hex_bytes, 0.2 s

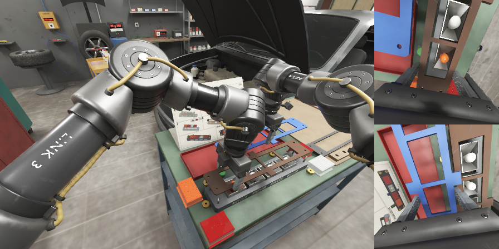R 311 434 520, 1 100 0, 41 0 -91, 83. L 140 461 336, -1 100 0, 41 0 -91, 83. Base. Camera 557, 0 59 81, 100 0 0

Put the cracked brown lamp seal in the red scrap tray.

8079E07FA80080080055D7F25B28097F08087EA55B800800800
